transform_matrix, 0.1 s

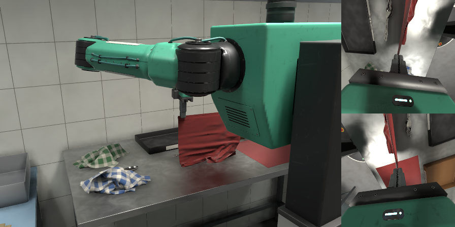R 436 -218 234, 10 -2 -100, 97 -20 10, 2. L 492 39 234, 10 -3 -99, -97 21 -10, 2. Base. Camera -508 642 567, 85 -46 -27, -48 -87 -3
right matrix: 0.201 0.975 0.097 0.436 0.980 -0.200 -0.022 -0.218 -0.002 0.099 -0.995 0.234; gripper: 0.002
left matrix: -0.209 -0.973 0.101 0.492 -0.978 0.207 -0.027 0.039 0.006 -0.105 -0.994 0.234; gripper: 0.002
base: 0.000 0.000 0.000

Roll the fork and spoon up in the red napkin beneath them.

right matrix: 0.210 0.971 0.118 0.433 0.978 -0.207 -0.036 -0.211 -0.010 0.123 -0.992 0.278; gripper: 0.003
left matrix: -0.209 -0.970 0.127 0.489 -0.978 0.207 -0.033 0.046 0.006 -0.131 -0.991 0.278; gripper: 0.004
